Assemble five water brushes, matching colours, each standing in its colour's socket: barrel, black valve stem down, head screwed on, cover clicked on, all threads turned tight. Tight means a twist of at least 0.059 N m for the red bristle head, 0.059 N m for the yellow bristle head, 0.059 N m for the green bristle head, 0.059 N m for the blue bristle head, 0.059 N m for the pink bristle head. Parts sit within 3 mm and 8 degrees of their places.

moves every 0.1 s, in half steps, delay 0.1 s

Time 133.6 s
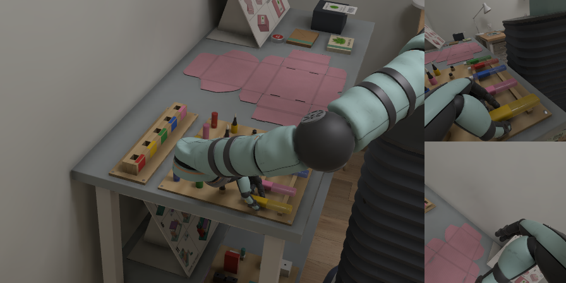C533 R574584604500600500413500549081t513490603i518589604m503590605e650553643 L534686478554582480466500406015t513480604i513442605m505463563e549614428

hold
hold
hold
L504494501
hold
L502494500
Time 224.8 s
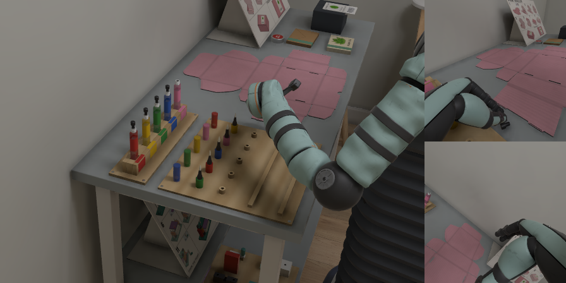C533 R574584604500600500413500549081t513490603i518589604m503590605e650553643 L543681555547580538566497425000t513467605i514455606m506463562e566654452

L504498501487500517500
L504500501487502517500t500504500
L504502501487502517500
L504500501487500517500
L504500501489500516500
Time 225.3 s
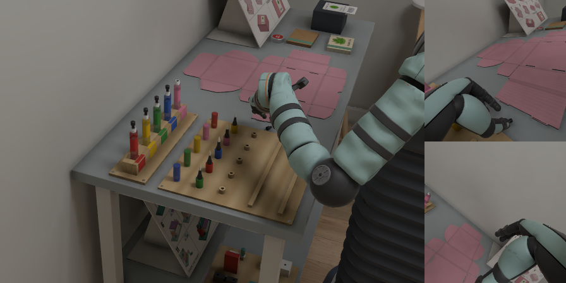C533 R574584604500600500413500549081t513490603i518589604m503590605e650553643 L544682555534590527566498425008t513475605i513446605m506463562e564654455

L504500501489502516500
L504500501487502517500
L504500501487500517500
L504500501487500517500
L504502501487502517500
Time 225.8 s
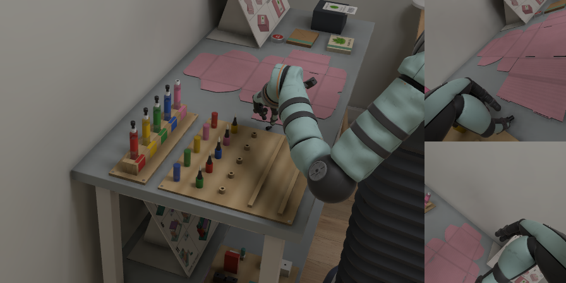C533 R574584604500600500413500549081t513490603i518589604m503590605e650553643 L544683555519597516565499424008t513475605i513446605m506463562e564655459

L504506501489502515500
L504510501492500512500
L502514500495500507500
L502518498
L502514498
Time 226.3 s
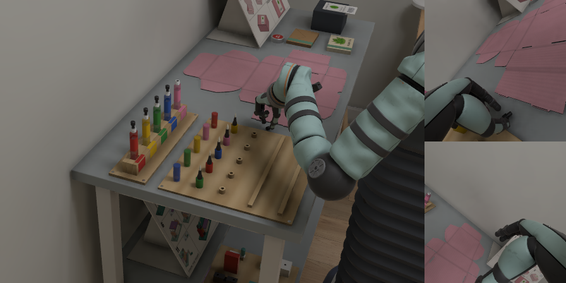C533 R574584604500600500413500549081t513490603i518589604m503590605e650553643 L544687556511599509565500424008t513475605i513446605m506463562e565656461

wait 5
L500496498
hold
hold
L500500500
L500502500
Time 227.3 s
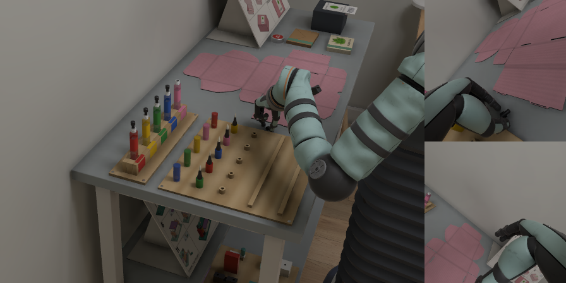C533 R574584604500600500413500549081t513490603i518589604m503590605e650553643 L544688555511599509565500424008t513475605i513446605m506463562e565656461

L502502500
L502502500
Lt500501500
Lt500501500
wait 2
Lt500496500i501504500
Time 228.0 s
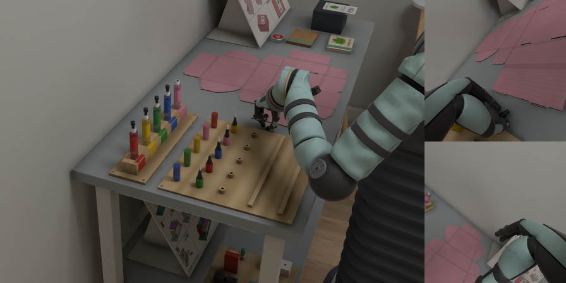C533 R574584604500600500413500549081t513490603i518589604m503590605e650553643 L544689556511599509565500424008t513475604i513446605m506463562e565656461

Li500504500
Lt500495500i500504500
Lt500495500i500504500
Lt500494500i500504500
Li501505500
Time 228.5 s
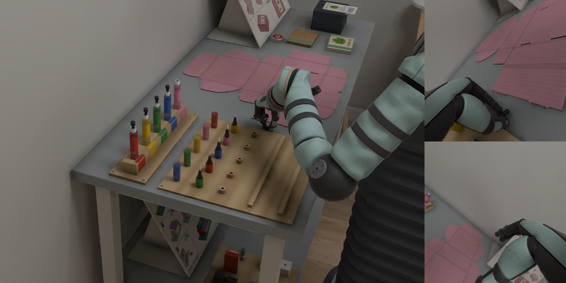C533 R574584604500600500413500549081t513490603i518589604m503590605e650553643 L544689556511599509565500424002t513472605i513451606m506463562e565656461

Lt500496499i500502499
Lt501494498i501505498m500500498
Lm500500497
Lt501492497i501506498
Lt500492498m500500497
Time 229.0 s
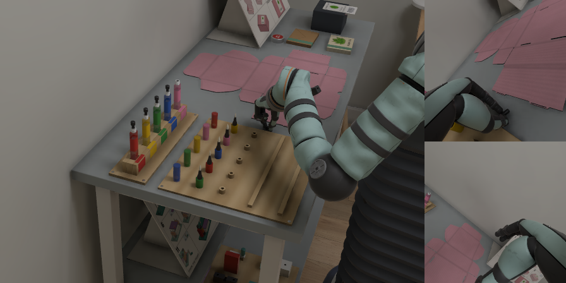C533 R574584604500600500413500549081t513490603i518589604m503590605e650553643 L544689556511599509565500424000t513470605i514452605m506463560e565656461

hold
hold
L500500498t500493498m500500498
L500496498
L502494498i501505499
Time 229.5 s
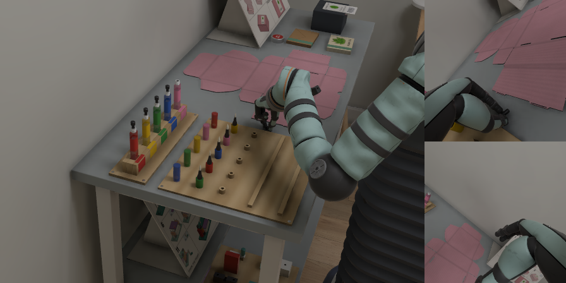C533 R574584604500600500413500549081t513490603i518589604m503590605e650553643 L544689556511599509565500424000t513470605i513452605m506463557e565656461

L502490500t501494498
L502488500
L502486498
L502484498t501495499m500500501
L502484500
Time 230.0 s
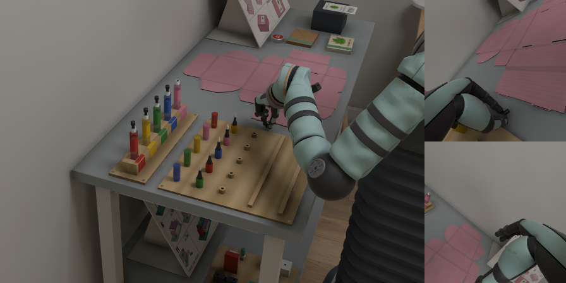C533 R574584604500600500413500549081t513490603i518589604m503590605e650553643 L544686556511599509565500424000t513470605i514452606m506463556e564656461

L502488500
hold
hold
hold
L498472500494500509500
L495448503486500519500
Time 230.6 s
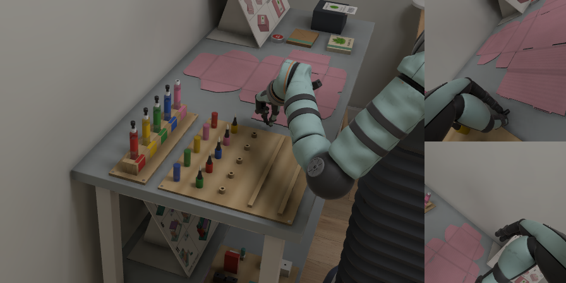C533 R574584604500600500413500549081t513490603i518589604m503590605e650553643 L544685556511599509565500424000t513470605i514452606m506463557e564655461

L491440506482500522500
L486438509480500524500
L474440511476500531500
L464444513472500534500
L458448515473500536500
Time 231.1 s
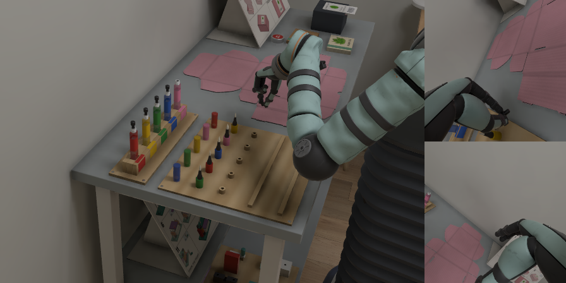C533 R574584604500600500413500549081t513490603i518589604m503590605e650553643 L538668558485598489564501424000t513470605i514452606m506463557e556650477

L456454515473500536500
L453460511473500536500
L453464510473500538500
L453470508473500538500
L450474506473500538500
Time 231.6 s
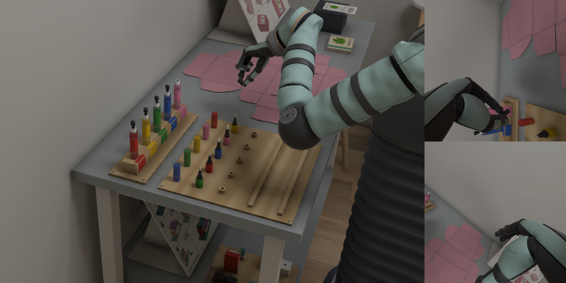C533 R574584605500600500413500549081t513490603i518589604m503590605e650553643 L523657561454581465564503423000t513470605i514452606m506463557e550642489

L448476506473502536500
L448478506473502536500e471454520
L446486505477500535500e473456516
L445492501478500533500e478462515
L445498501479502529500e482466514
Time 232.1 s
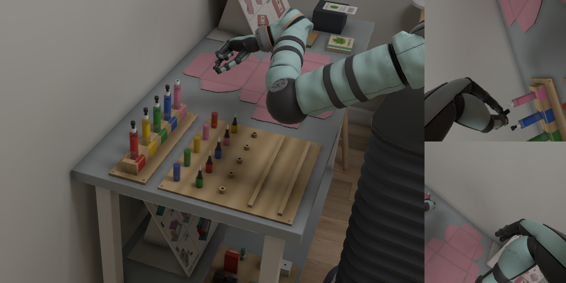C533 R574584605500600500413500549081t513490603i518589604m503590605e650553643 L508652562431550448563505422000t513470605i514452606m506463557e543631494

L443504501479502529500e487468517
L443508501481500528500e492474520
L445510501483500526500e497478523
L455514501486502519500
L468518502492502512500
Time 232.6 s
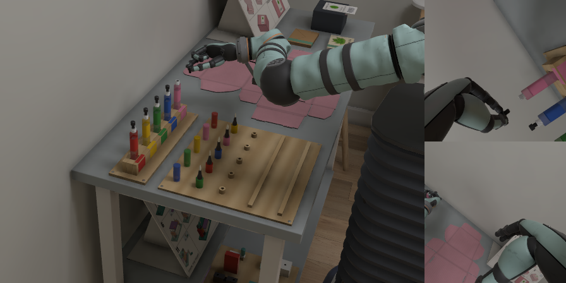C533 R574584605500600500413500549081t513490603i518589604m503590605e650553643 L491653563422519441561506421000t513470605i514452606m506463557e542625499

L478522502
L486520503
L494512501500500500500
hold
hold
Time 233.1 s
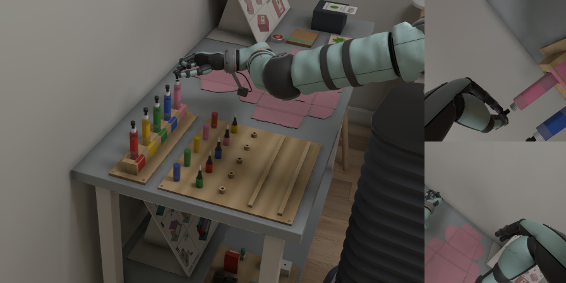C533 R574584605500600500413500549081t513490603i518589604m503590605e650553643 L487658564421515440561506421000t513470605i514452606m506463557e543625502

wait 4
L503498495
hold
hold
hold
L502496500
hold
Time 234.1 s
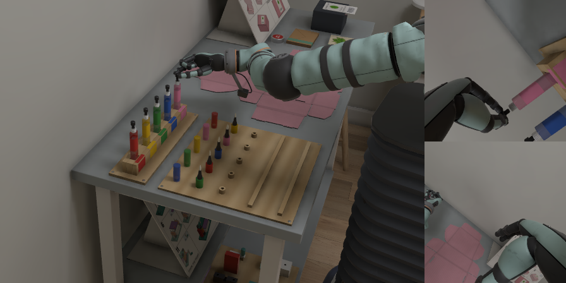C533 R574584605500600500413500549081t513490603i518589604m503590605e650553643 L487658563421515441561506421000t513470605i514452606m506463557e543626502

L502500500
L502502498
L502502498
L502502498
L502502498
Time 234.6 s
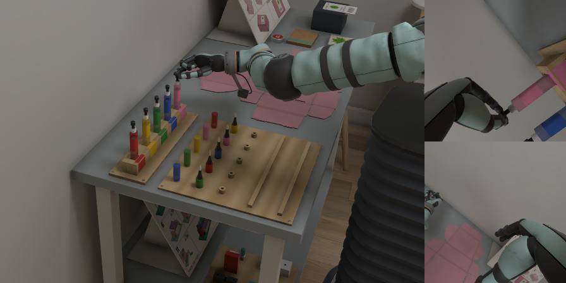C533 R574584605500600500413500549081t513490603i518589604m503590605e650553643 L487659564421515441561506421000t513470605i514452606m506463557e544626502

L502502498
hold
hold
L502494498
L502490498
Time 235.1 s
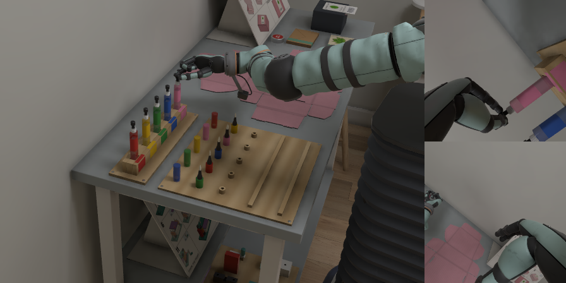C533 R574584605500600500413500549081t513490603i518589604m503590605e650553643 L487659564421515441561506421000t512470605i514452606m506463557e544626502

L502490498
hold
hold
hold
L501500496t501497499i500503499
Lt499500500i500501500
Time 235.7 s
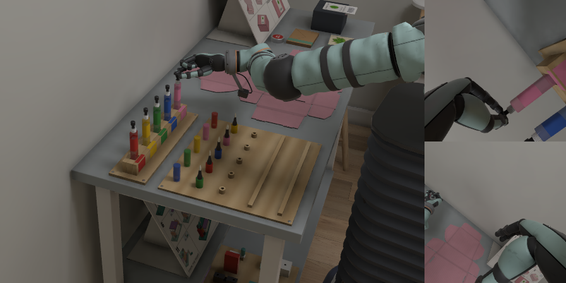C533 R574584605500600500413500549081t513490603i518589604m503590605e650553643 L487658564421515441561506421000t513470605i514452606m506463557e544626502

L502500498t500501500i500499500
L502498498t500502500i500498500
Lt500502500i500498500
L502492498t500503500i500497500
L502470498504500497500t500507500i499492500m500500502
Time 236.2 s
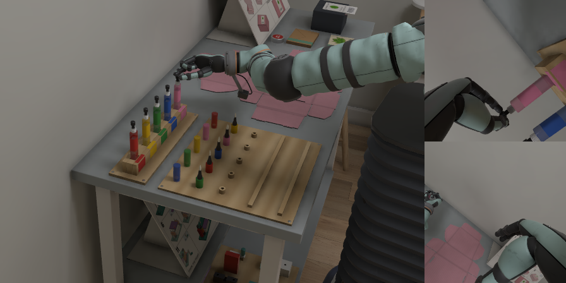C533 R574584605500600500413500549081t513490603i518589604m503590605e650553643 L487659564421515441561506421004t512473605i514450606m506463557e544626502

L498452498511498496500t500511499i499488499
L492458500531496492500e486482491
L488472500550492486500m500500502e490488490
L484478501560490482500i500498500m500501503e493494487
L484480503561492479500
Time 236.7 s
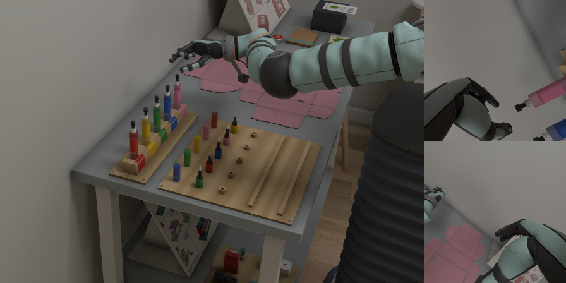C533 R574584605500600500413500549081t513490603i518589604m503590605e650553643 L485651564426538445565522427021t512483604i513438605m506463560e540623498

L484482501563492479500
L484482499563490479500
L483482497564490481500e493502477
L483484497564490481500e492502473
L484484499564490481500e495504475
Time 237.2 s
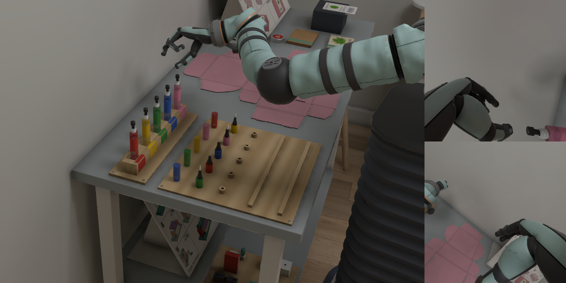C533 R574584605500600500413500549081t513490603i518589604m503590605e650553643 L481649566439574470576543451021t512484604i513437605m506464562e539624493

L483486497560492482500
L487488496548494484500
L491490498534496489500
L496494499519498494500
hold
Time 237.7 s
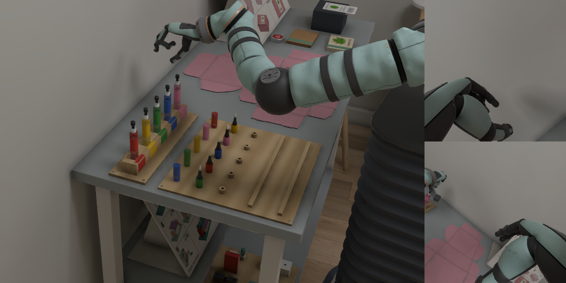C533 R574584604500600500413500549081t513490603i518589604m503590605e650553643 L477646567454588509586547481021t512484604i513437605m506464562e539626486

hold
hold
Lt504498501i500497500m499500501
Lt524488499i501484499m499499513
Lt540470489i504465494m498474539
Lt539454474i508452481m498430536
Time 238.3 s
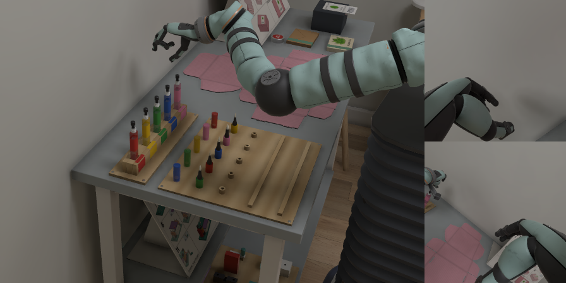C533 R574584604500600500413500549081t513490603i518589604m503590605e650553643 L477646567454588510586547482020t528478605i513427605m505464571e539626486

Lt518446464i507461479m499415511
Lt495455466i506480485m500437487
Lt486473480m501474485
Lt490489493i501501500
Lt497498500i499514508m500507504
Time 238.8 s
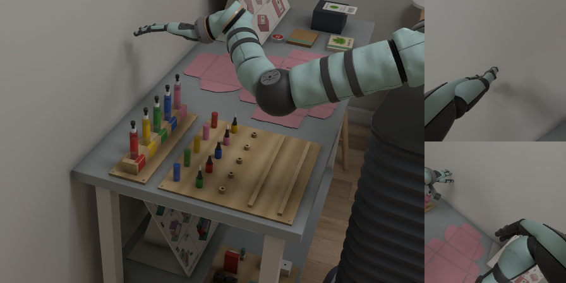C533 R574584604500600500413500549081t513490603i518589604m503590605e650553643 L477646567454588510586547482023t550415563i522383585m503377591e539626486

Lt502503502i498533510m500527510
Lt501503503i498541503m500543506
Lt502503502i499533495m500541497
Lt505503501i500516495m500524494
Lt504503502i500506496m500510495
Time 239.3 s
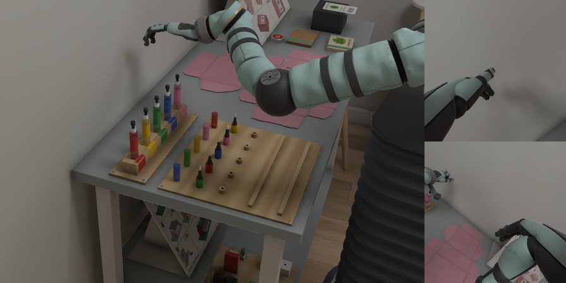C533 R574584604500600500413500549081t513490603i518589604m503590605e650553643 L477646567454588510586547482000t551417565i520429590m504424597e539626486

hold
hold
L502528500
L502564500500498500500
L502584498e516524507
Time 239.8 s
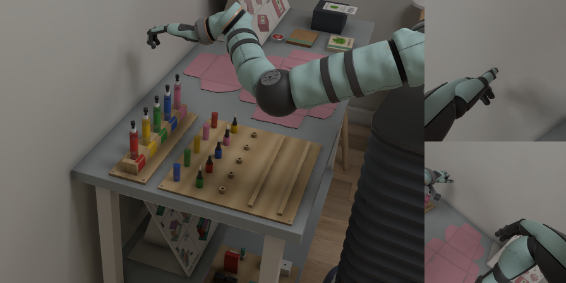C533 R574584604500600500413500549081t513490603i518589604m503590605e650553643 L477651567454588509586547482000t554419567i520432588m504429593e540629487

L502586498e514522509
L504574499e515520511
L504556499e513514512
L502536498
L502522498
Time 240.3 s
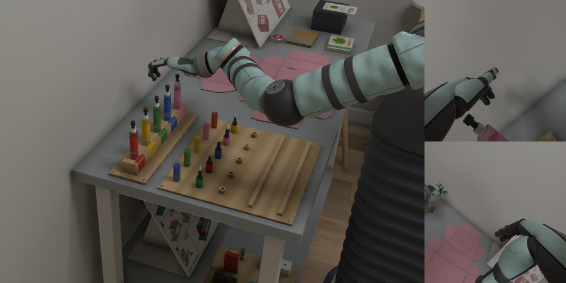C533 R574584604500600500413500549081t513490603i518589604m503590605e650553643 L477672567454588509587547482000t554419567i520432588m504429593e544633489

L502520498
L501522496
L501526494
L501528496
L499524496
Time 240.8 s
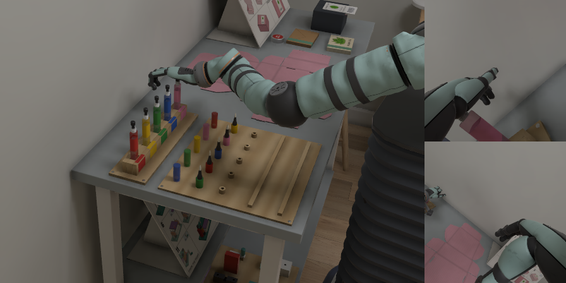C533 R575584604500600500413500549081t513490603i518589604m503590605e650553643 L478676567454588509587547482000t554419567i520432588m504429593e545635490

hold
L495520497
hold
hold
L499494496
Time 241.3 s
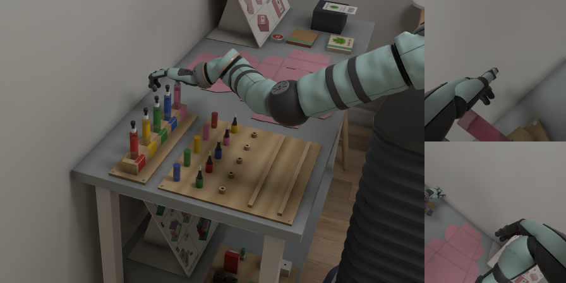C533 R575584605500600500413500549081t513490603i518589604m503590605e649553643 L477677567456589508587545482000t554419567i520432588m504429593e545634491

L499470494
L493450483503498505500e485488475
L492442469
L485462448
L481488435
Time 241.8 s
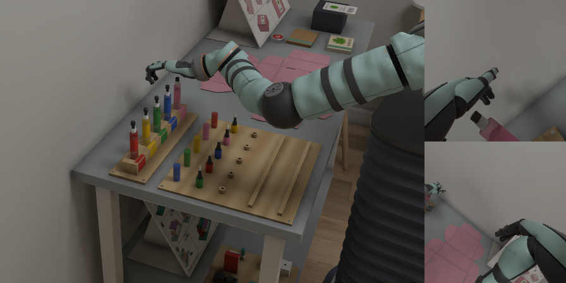C533 R574585605500600500413500549081t513490603i518589604m503590605e650553643 L476669564454588509587547483000t554419567i520432588m504429593e542633485

L483512448
L488526472
L496528489
L501522496
L502520498
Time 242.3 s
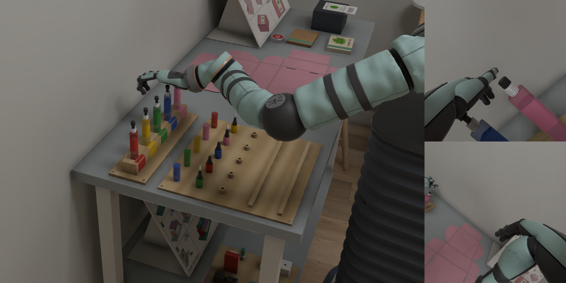C533 R574584604500600500413500549081t513490603i518589604m503590605e650553643 L472673553454588509587547483000t554419567i520432588m504429593e542634476

L502522498
L503528495e502502508
L501530496
L497528496
hold
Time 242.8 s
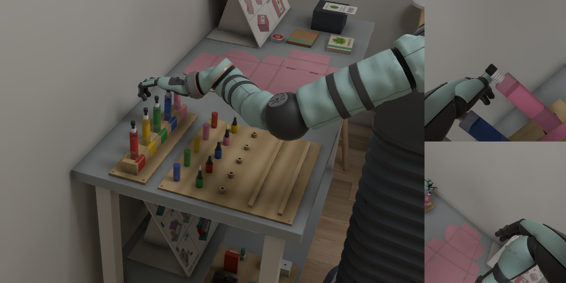C533 R575584604500600500413500549081t513490603i518589604m503590605e650553643 L473676553454588509587547483000t554419567i520432588m504429593e542634478

hold
hold
hold
L497496496
L497470495
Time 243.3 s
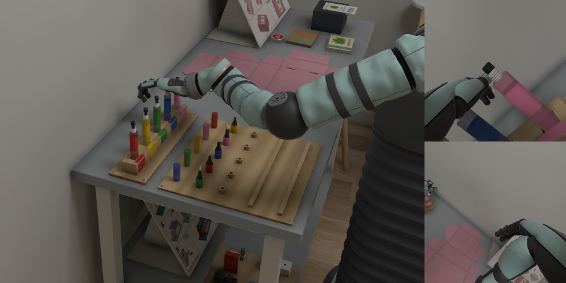C533 R575584604500600500413500549081t513490603i518589604m503590605e649553643 L473677553455589508587545482000t554419567i520432588m504429593e542634478

L493450485
L492444469
L487462446
L482488432e494482448
L483514448
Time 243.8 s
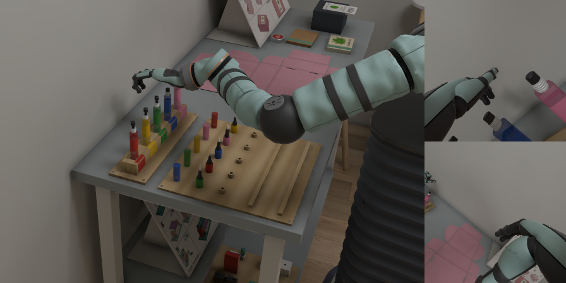C533 R574584604500600500413500549081t513490603i518589604m503590605e650553643 L469667544454588509587547483000t554419567i520432588m504429593e540630466

L488528472
L496528489
L502522498
L504520499
L504520497
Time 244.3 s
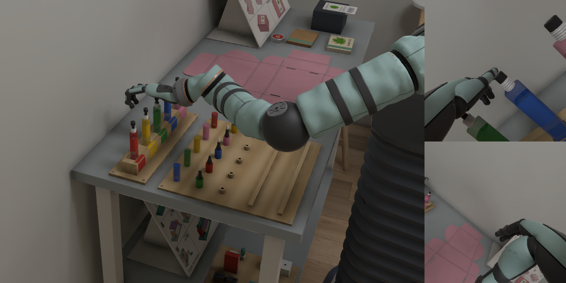C533 R574584604500600500413500549081t513490603i518589604m503590605e650553643 L467674539454588509587547483000t554419567i520432588m504429593e541632465

L501526496
L499532496
L500528498
L498524498
hold
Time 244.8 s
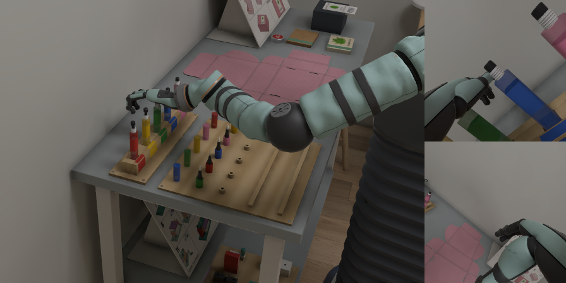C533 R575584604500600500413500549081t513490603i518589604m503590605e649553643 L467677538455589509587546483000t554419567i520432588m504429593e542633466

hold
L500496498
L497470496e494490489
L491450487e489478478
L492442471e491474467
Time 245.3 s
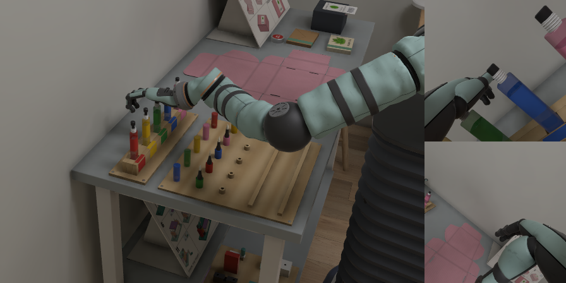C533 R574585605500600500413500549081t513490603i518589604m503590605e650553643 L466673538455589509587546483000t554419567i520432588m504429593e540630463

L487462447e497476456
L482488432
L483514448
L490528471
L496528489
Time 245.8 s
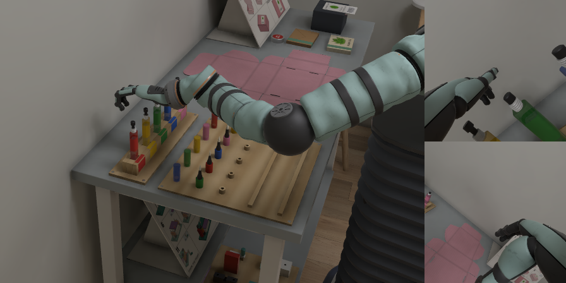C533 R575584604500600500413500549081t513490603i518589604m503590605e650553643 L462670525454588509587547483000t554419567i520432588m504429593e541627454

L500522498
L502520500
L504522499
L504526497
L501530496
